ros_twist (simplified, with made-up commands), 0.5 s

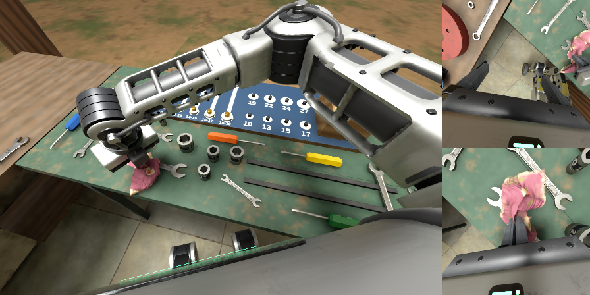R 369 147 23, 26 18 -95, 55 -84 0, 3. L 328 406 216, 0 0 -100, 0 -100 0, 110. Base. Head -12 55. Camera 110 -15 388, 56 -12 -82, -21 -98 0

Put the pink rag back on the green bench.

right_twist: {linear: {x: -0.064, y: -0.128, z: 0.000}, angular: {x: -0.01, y: -0.01, z: 0.00}}
right_gripper: {position: 0.006}
left_twist: {linear: {x: 0.000, y: 0.000, z: 0.000}, angular: {x: 0.00, y: 0.00, z: 0.00}}
left_gripper: {position: 0.110}
cmd_vel: {linear: {x: 0.000, y: 0.000}, angular: {z: 0.000}}
head: {pan: 0.00, tilt: 0.00}
